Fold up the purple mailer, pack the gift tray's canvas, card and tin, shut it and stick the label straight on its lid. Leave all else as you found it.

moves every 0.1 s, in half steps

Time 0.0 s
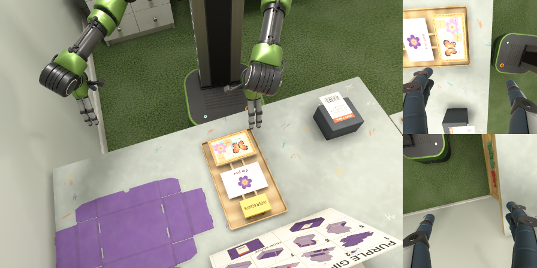C562 R386707391500600500516500401126t500425646i512574647m488574647e428632449 L522702380500600500484500599126t500575645i512426647m488426647e544614441

R501498503 L502498505
Rt500498499i500503499m500503499
Rt500490495i500510495m500510495
Rt500480488i500520488m500520488
Rt500476483i500524484m500524484
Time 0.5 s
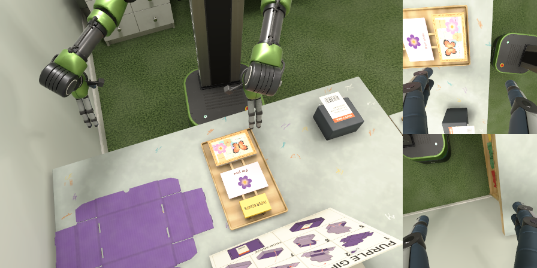C562 R386707391500600500516500401126t500412639i512586640m488586640e428632449 L522702380500600500484500599126t500575645i512426647m488426647e544614441

Rt500480486i500520486m500520486
L501496503
Rt500495496
hold
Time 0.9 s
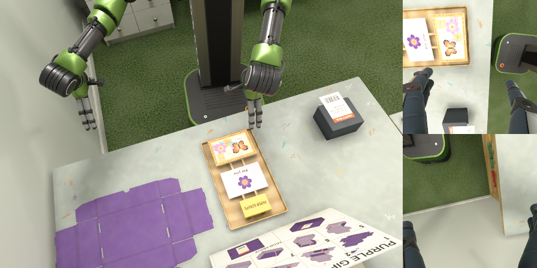C562 R386707391500600500516500401126t500397627i512601629m488601629e428632449 L522702380500600500484500599126t500575645i512426647m488426647e544614441

Rt500501500i500499500m500499500
R513484475492490499500t500510506i500489506m500489506 L486490480488516509500
R530462432480476497500t500513509i500487509m500487509 L460480444469540523500
R548440394470460496500t500512508i500487508m500487508 L435466412452564534500
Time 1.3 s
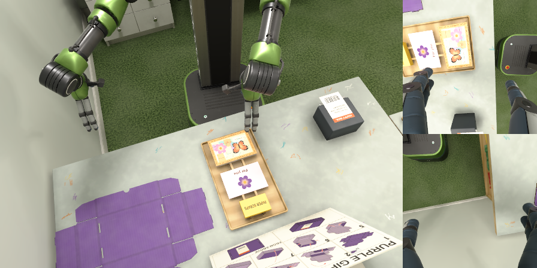C562 R388704385501600494523494403126t500407633i512591636m488591636e429632448 L518701374493599492496508600126t500575645i512426647m488426647e543614441

R559428374465454496500t500511508i500488508m500488508 L423454399445578536500
R567422373465450496500t500513509i500486509m500486509 L417444403444586533500
R572418377465450496500t500512507i500488507m500488507 L418438412443590529500
R580414386465448496500t500512506i500489505m500489505 L421432424445592523500
